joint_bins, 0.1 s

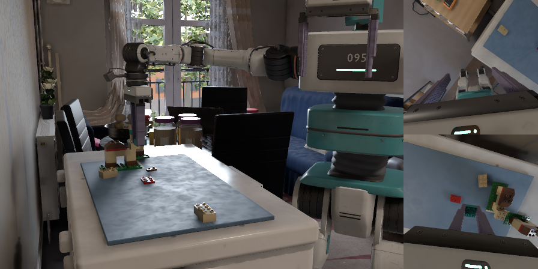R joints 59 98 -58 94 -86 91 34, 330 -585 124, 0 0 -100, -59 -80 0, 31. L joints 122 9 -84 84 121 -103 81, 373 -15 339, 0 0 -100, 0 -100 0, 128. Torso joints 379. Base. Camera 1314 152 371, -87 -46 -19, -47 88 0

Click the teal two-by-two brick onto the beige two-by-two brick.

132 136 122 122 131 128 116 43 128 128 128 128 128 128 128 255 128 128 128 128
